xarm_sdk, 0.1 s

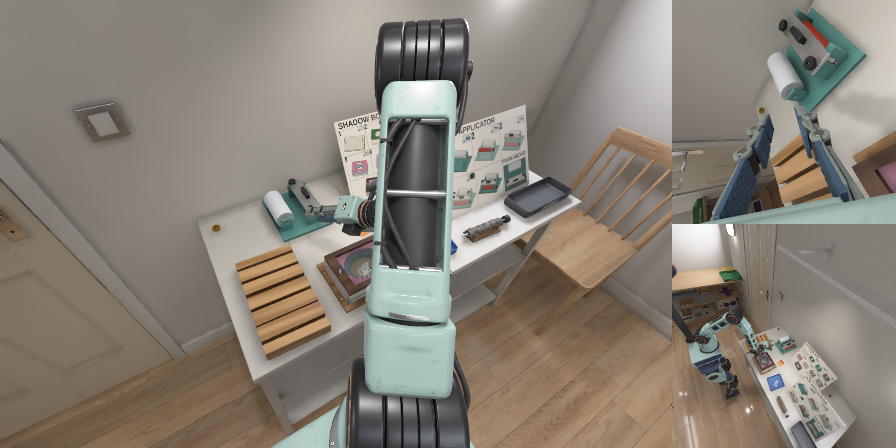R 556 -155 168, 78 34 -53, -17 -69 -70, 33. Base. Head -29 46. Camera -9 96 767, 61 -33 -72, -48 -88 0
arm.set_servo_cartesian([555.8, -155.4, 168.2, -127.0, -28.9, -46.4])
arm.set_gripper_position(201)
base.move(0.0, 0.0, 0.0)
head.move(-28.6, 45.8)

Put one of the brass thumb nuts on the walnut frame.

arm.set_servo_cartesian([595.5, -112.7, 167.7, -130.8, -35.5, -41.4])
arm.set_gripper_position(232)
base.move(0.0, 0.1, 0.0)
